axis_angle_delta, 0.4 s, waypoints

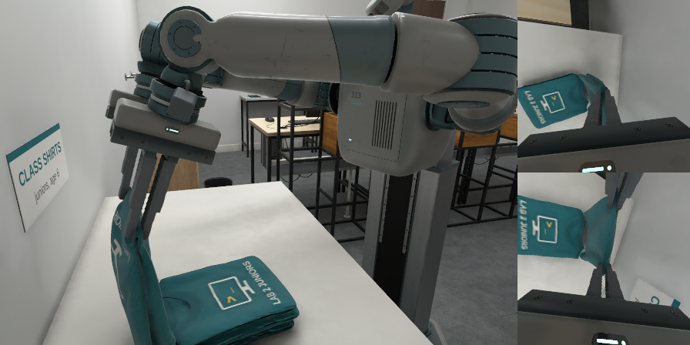R 796 -7 263, 35 2 -93, 92 -19 34, 8. L 826 133 264, 32 -16 -93, 92 -19 35, 8. Base. Camera 946 581 489, -56 -76 -32, -81 59 0

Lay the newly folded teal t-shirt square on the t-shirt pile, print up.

right position: -14.1 2.8 -6.3; rotation: -0.25 -0.97 -0.01 5.7; gripper: 0.5
left position: -14.1 2.9 -6.2; rotation: -0.23 -0.97 0.03 5.7; gripper: 0.5
base: 0.0 0.0 0.0
